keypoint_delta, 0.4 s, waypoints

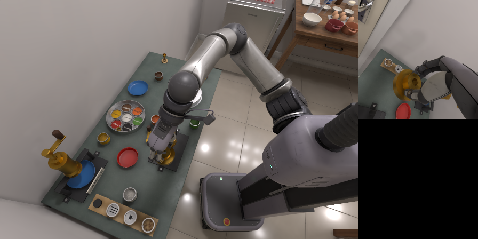R -31 471 189, 0 100 1, -60 1 -80, 28, tips 12 19 104, 20 59 106, 5 59 105, -8 36 47. Base. Camera 1652, 2 84 54, 100 -3 0

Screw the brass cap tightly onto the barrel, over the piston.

R500499509492500487510500511t502523493i499488497m500489496r500500500 B495405498
